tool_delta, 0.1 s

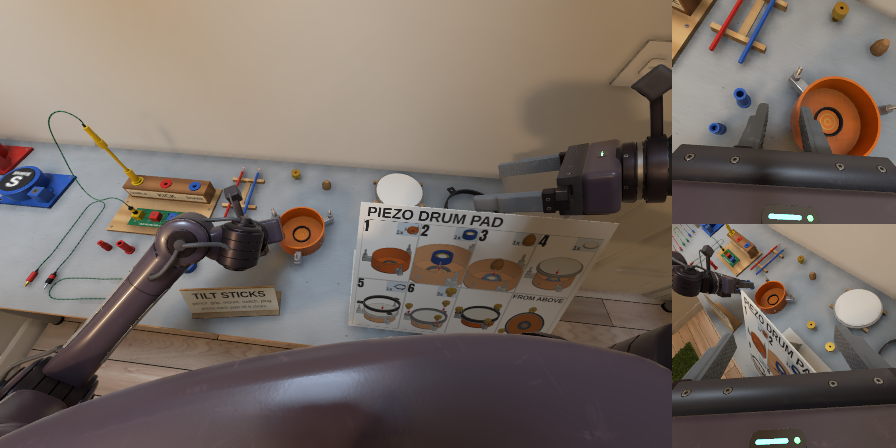R 232 290 251, -68 62 39, 64 24 73, 110. L -174 538 329, -9 77 63, 97 -7 22, 34. Base. Camera 1427, 0 84 54, 100 0 0

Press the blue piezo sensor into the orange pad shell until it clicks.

R501499501500500500500 L508465500492502508528
